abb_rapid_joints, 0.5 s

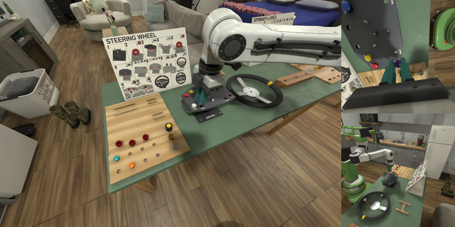R joints 64 92 -87 128 94 -91 -26, 762 -65 135, 0 1 -100, -100 0 0, 17. Torso joints 387. Base. Camera 512 166 446, 58 -24 -78, -39 -92 0
MoveAbsJ [64.0,92.4,-86.6,127.7,94.3,-90.9,-26.3], vmax, fine, tool0;
g_MoveTo 17.4;
Set_torso [386.8];
Set_base [0.0,0.0,0.0];

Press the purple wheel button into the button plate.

MoveAbsJ [65.7,90.5,-89.2,126.9,90.9,-90.2,-28.9], vmax, fine, tool0;
g_MoveTo 7.7;
